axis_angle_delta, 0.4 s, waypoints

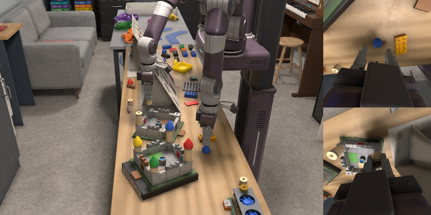R 389 186 127, 0 0 -100, -12 -99 0, 24. L 174 427 63, -1 0 -100, -34 -94 0, 50. Base. Camera 409 1455 770, -5 -87 -48, -100 6 0

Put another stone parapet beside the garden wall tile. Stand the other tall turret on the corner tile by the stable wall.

right position: -0.2 -0.1 -2.0; rotation: -0.50 0.02 -0.86 0.4; gripper: 0.0
left position: 0.0 0.0 0.0
base: 0.0 0.0 0.0
